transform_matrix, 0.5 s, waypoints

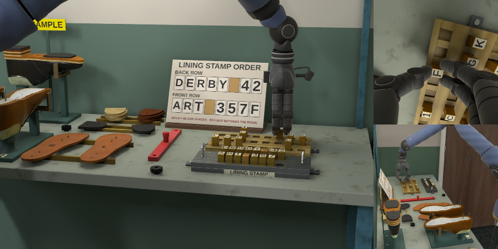R 591 -916 852, 0 0 -100, -100 -1 0, 12, tips 0 -17 176, 15 16 177, -15 18 178. Base. Camera -1084 -784 1294, 96 7 -25, 7 -100 -1
matrix: 0.010 -1.000 -0.003 0.591 -1.000 -0.010 -0.001 -0.916 0.001 0.003 -1.000 0.852; gripper: 0.012; thumb: 0.000 -0.017 0.176; index: 0.015 0.016 0.177; middle: -0.015 0.018 0.178
base: 0.000 0.000 0.000

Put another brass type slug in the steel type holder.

matrix: 0.018 -1.000 0.005 0.561 -1.000 -0.018 0.002 -0.915 -0.002 -0.005 -1.000 0.893; gripper: 0.000; thumb: 0.000 -0.013 0.174; index: 0.015 0.014 0.177; middle: -0.015 0.013 0.177
